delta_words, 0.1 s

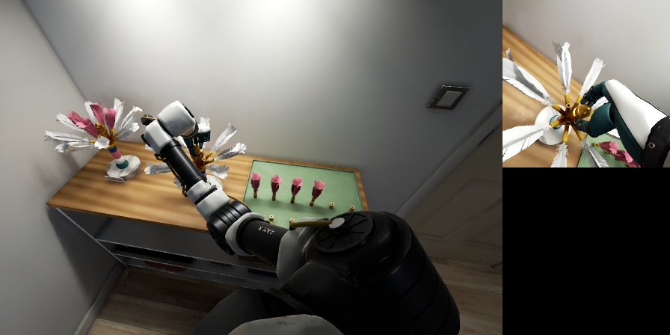R -197 498 572, -2 100 0, 12 1 99, 30, tips 16 23 124, 24 68 125, 6 67 125, -10 42 56, -22 41 51. Base. Head -46 46. Camera 1552, 0 72 69, 100 0 0

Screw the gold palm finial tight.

R left 1 up 1 away 1 ccw 27 open 1t500501500i500500500m500501500r500500505l501499504 B500500500
